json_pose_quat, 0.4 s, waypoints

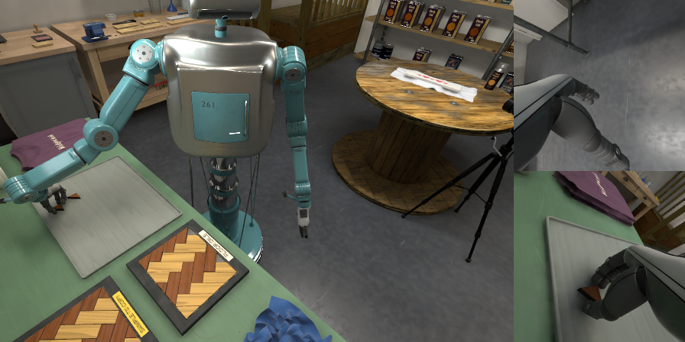R 266 -613 821, 0 0 -100, -100 0 0, 32, tips 15 23 125, 24 70 125, 6 71 125. L 152 391 576, -34 24 -91, -94 -1 34, 96, tips 15 12 123, 21 -106 124, 4 -106 125. Base. Camera 1011 54 1680, -75 8 -66, 4 100 7
{"right": {"position": [0.266, -0.613, 0.821], "rotation": [0.000, 0.707, -0.708, 0.000], "gripper": 0.032, "thumb": [0.015, 0.023, 0.125], "index": [0.024, 0.070, 0.125], "middle": [0.006, 0.071, 0.125]}, "left": {"position": [0.152, 0.391, 0.576], "rotation": [0.039, 0.678, -0.704, -0.208], "gripper": 0.096, "thumb": [0.015, 0.012, 0.123], "index": [0.021, -0.106, 0.124], "middle": [0.004, -0.106, 0.125]}, "base": [0.000, 0.000, 0.000]}

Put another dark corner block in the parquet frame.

{"right": {"gripper": 0.017, "thumb": [0.015, 0.032, 0.125], "index": [0.024, 0.062, 0.125], "middle": [0.006, 0.064, 0.125]}}
